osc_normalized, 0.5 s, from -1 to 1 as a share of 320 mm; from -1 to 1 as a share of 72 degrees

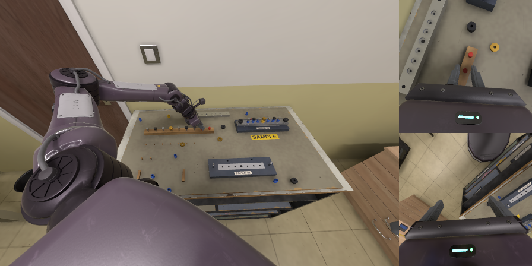R 371 -321 300, 0 0 -100, 0 100 0, 110. L 549 344 64, 40 -30 -87, -60 -80 0, 26. Base. Head 36 50. Camera 117 46 624, 52 38 -76, 59 -81 0

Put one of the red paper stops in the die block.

[0.000, 0.000, 0.000, 0.000, 0.000, 0.000, -1.00, 0.002, 0.000, -0.041, 0.000, 0.000, 0.000, 0.52, 0.000, 0.000, 0.000, 0.000, 0.000]
